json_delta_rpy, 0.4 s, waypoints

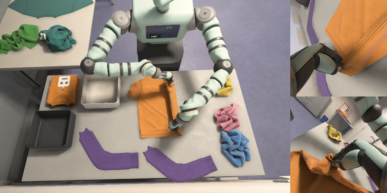R 359 34 859, 1 26 -97, 12 96 25, 0, tips 14 34 105, 18 44 106, 3 40 105. L 649 58 822, 18 34 -92, -20 93 30, 0, tips 14 -39 102, 19 -46 105, 5 -45 104. Base. Camera 897 -98 1797, -42 -2 -91, 3 100 -3

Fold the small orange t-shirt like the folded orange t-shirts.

{"right": {"position": {"x": 0.6, "y": -39.1, "z": -25.7}, "rotation": {"roll": 3.3, "pitch": -1.4, "yaw": 5.9}, "thumb": {"thumb_x": 4.6, "thumb_y": 37.2, "thumb_z": -23.6}, "index": {"index_x": -3.1, "index_y": -27.1, "index_z": -16.0}, "middle": {"middle_x": 1.8, "middle_y": -10.6, "middle_z": -6.6}}, "left": {"position": {"x": 0.3, "y": -19.5, "z": -9.2}, "rotation": {"roll": 4.1, "pitch": -2.3, "yaw": 0.4}, "thumb": {"thumb_x": 4.3, "thumb_y": -26.9, "thumb_z": -17.2}, "index": {"index_x": -3.2, "index_y": 22.3, "index_z": -12.8}, "middle": {"middle_x": -1.0, "middle_y": 9.9, "middle_z": -5.2}}, "base": {"forward": 0.1, "left": 0.0, "turn_left": 0.0}}
